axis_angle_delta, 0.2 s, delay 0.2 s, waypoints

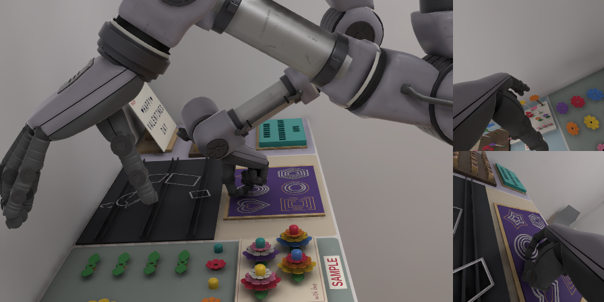R 158 -401 0, -1 -5 -100, -83 -56 3, 0, tips 15 38 108, 22 54 110, 5 44 66, -12 42 58, -28 39 52. L 394 281 283, 0 0 -100, -100 0 0, 96, tips 15 12 123, 26 -105 124, 5 -106 125, -16 -106 122, -40 -102 103. Base. Camera 315 870 500, -9 -95 -30, -99 12 -7

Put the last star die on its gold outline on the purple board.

right position: 0.0 0.0 0.0; rotation: 0.63 -0.77 -0.06 0.2; gripper: 0.5; thumb: 0.0 -0.5 0.0; index: 0.1 0.5 0.0; middle: 0.0 0.0 0.8; ring: 0.0 -0.2 0.7; little: 0.0 -0.2 0.6
left position: 0.0 0.0 0.1
base: 0.0 0.0 0.0
